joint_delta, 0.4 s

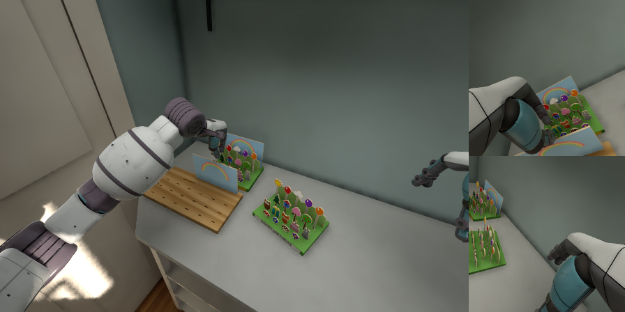R joints 15 90 9 133 67 -67 48, 546 -391 323, 0 0 -100, 100 0 0, 119, tips 21 -14 152, 30 130 154, 6 130 155. L joints 65 34 -37 102 35 -76 27, 814 149 220, 14 -4 -99, -96 23 -15, 2, tips 21 -42 153, 24 -75 155, 8 -54 93. Torso joints 503. Base. Head 7 37. Camera 186 11 686, 79 10 -61, 13 -99 0

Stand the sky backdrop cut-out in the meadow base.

R501498501500500497498500 L483523506477499546492501t500500500m500500500 B500500500
